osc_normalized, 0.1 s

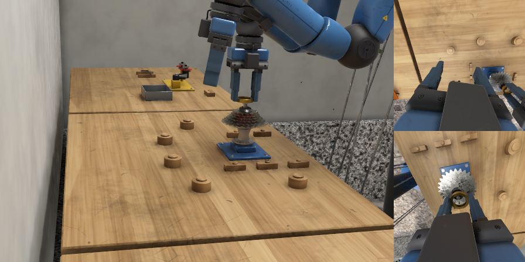R 417 9 149, 3 1 -100, 100 -1 3, 43. L 557 201 234, 19 -1 -98, -26 -97 -4, 75. Base. Camera 835 1271 430, -22 -94 -27, -97 22 3

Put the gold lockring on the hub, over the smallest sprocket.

[-0.004, 0.008, -0.016, -0.005, 0.011, 0.000, 0.35, 0.000, 0.000, 0.000, 0.000, 0.000, 0.000, -0.59, 0.000, 0.000, 0.000]
